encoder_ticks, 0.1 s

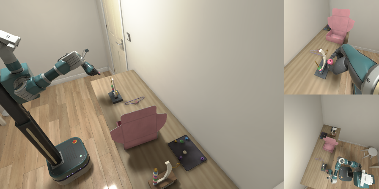R joints 114 12 -114 100 -102 108 10, 566 -46 295, 59 -8 -80, -13 -99 0, 9, tips 15 30 124, 16 63 125, 7 45 63, -10 43 55, -22 42 51. Torso joints 724. Base. Camera 238 -1206 1000, 42 63 -65, 81 -58 -4
3340,2182,751,3182,889,3273,2163,9,15,30,124,16,63,125,7,45,63,-10,43,55,-22,42,51,724,0,0,2048

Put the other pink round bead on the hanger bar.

3335,2182,746,3174,883,3267,2158,0,16,42,120,17,51,121,7,45,63,-10,43,55,-21,41,51,724,0,0,2048
